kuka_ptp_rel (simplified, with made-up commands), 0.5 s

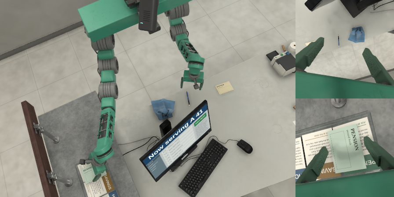R joints 21 34 39 34 112 114 25, 586 -594 536, 1 -54 -84, -100 -1 0, 95. L joints -11 -48 93 74 117 157 -87, 366 140 519, 2 -9 -100, -54 -84 7, 104. Torso joints 576. Base. Camera 1012 -277 1963, -43 9 -90, 41 91 -11

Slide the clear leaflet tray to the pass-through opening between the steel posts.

R: PTP_REL {A1 1.65, A2 -15.14, A3 10.14, A4 10.15, A5 -3.63, A6 4.26, A7 -5.95}
R: GRIP(46.7)
L: PTP_REL {A1 -0.02, A2 0.08, A3 -0.03, A4 -0.04, A5 0.02, A6 -0.01, A7 0.03}
